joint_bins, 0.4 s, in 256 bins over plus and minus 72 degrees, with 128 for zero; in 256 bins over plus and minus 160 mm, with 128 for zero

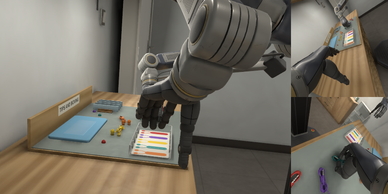R joints 54 72 -99 88 110 -72 -82, 410 -158 10, 0 1 -100, -33 94 1, 2, tips 18 34 106, 19 56 108, 7 45 63, -10 43 56, -22 42 51. L joints 15 107 113 90 -95 -115 -164, 349 393 145, 8 -18 -98, -40 89 -20, 96, tips 15 12 123, 21 -106 124, 4 -106 125, -13 -107 122, -28 -104 102. Torso joints 508. Base. Camera 352 852 313, 10 -97 -21, -99 -11 8

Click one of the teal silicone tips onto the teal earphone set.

128 128 128 128 128 128 128 21 128 121 129 127 135 130 128 128 128 128 128 128 128 128 128 128 128 128 128 128 128 128 255 128 128 128 128 128 128 128 128 128 128 128 128 128 128 128 128 128 128 128
